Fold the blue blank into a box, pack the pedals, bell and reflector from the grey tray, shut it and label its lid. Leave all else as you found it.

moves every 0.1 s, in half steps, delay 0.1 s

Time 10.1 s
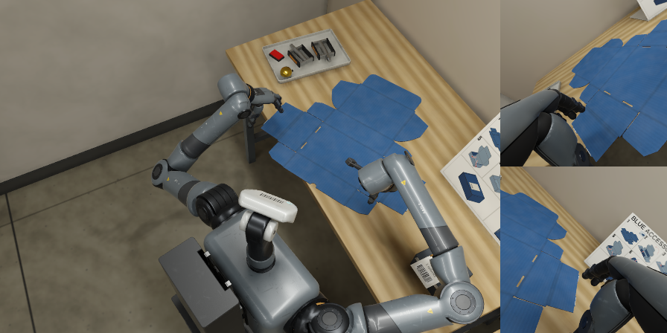C558 R583816427500600500582500557096t517487622i529606624m506607625r482607621e601781333 L495821504500600501419500442096t517513622i529394623m506393625r482393621e417832454

hold
R500498500 L500498500
R500490500e500490500 L500490500e500490500
R500480500e500478500 L500480500e500478500
R498470499e500468500 L500470500e498468499
R499462497e500464500 L498462499e500462500
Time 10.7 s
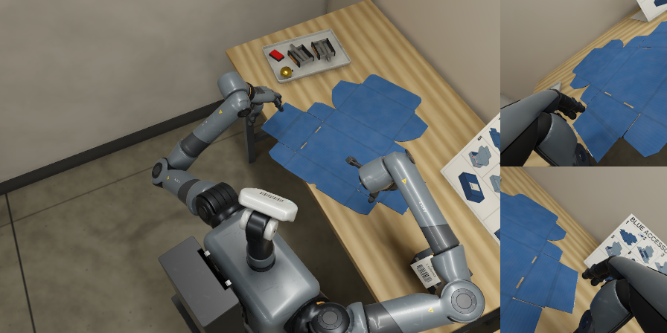C558 R583813428500600500582500557096t517487622i529606624m506607625r482607621e601778333 L495819504500600501418500442096t517513622i529394623m506393625r482393621e417829454

R501452498e500458500 L498452499e501458503
R500448500e500454500 L501448498e503454506
R500452500e500456500 L500452500e503456504
R500456500e500458500 L500456500e502458501
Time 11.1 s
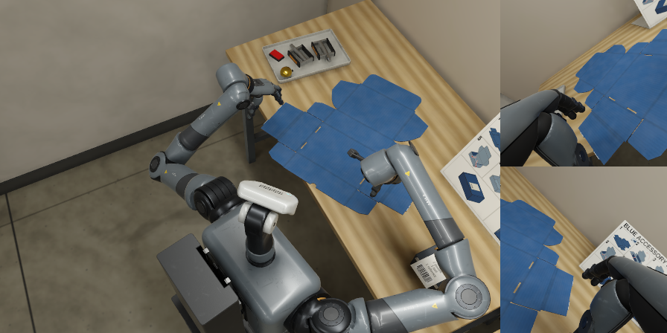C558 R583804427500600500582500557096t517487622i529606624m506607625r482607621e601770333 L495809504499600501418500442096t517513622i529394623m506393625r482393621e417820454

R500458500e500458500 L500456500e500458500
R500460500e500458500 L500460500e498458499
R500460500e500458500 L500460500e500460500
R500460500e500460500 L500460500e500460500
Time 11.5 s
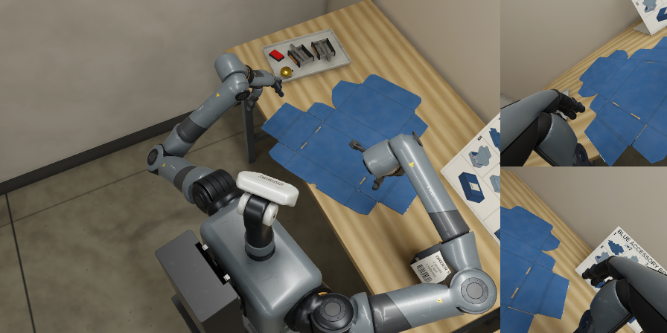C558 R583794427500600500582500557096t517487622i529606624m506607625r482607621e601760334 L495800504500600501418500442096t517513622i529394623m506393625r482393621e417811455

R500460500e500462500 L500462500e501460498
R500460500e500460500 L500460500e499458497
R500456500e500456500 L501456498e500456500
R500456500e500456500 L500454500e499456502
